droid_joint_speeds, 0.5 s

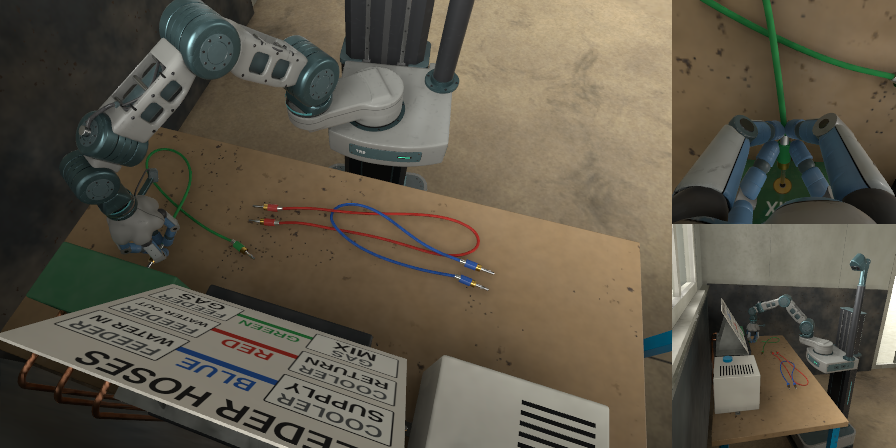R joints 62 -25 39 82 0 60 -77, 508 -418 54, 0 0 -100, 76 64 0, 14, tips 0 -12 158, 14 0 157, 0 21 156, -20 0 156. Torso joints 586. Base. Camera 790 71 830, -45 -12 -88, -19 98 -4

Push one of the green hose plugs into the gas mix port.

[-0.04, 0.03, 0.03, -0.09, 0.00, 0.06, 0.02, 1.00, 0.000, 0.000, 0.000, 0.000, 0.000, 0.000, 0.000, 0.000, 0.000, 0.000, 0.000, 0.000, 0.000, 0.000, 0.000, 0.000]
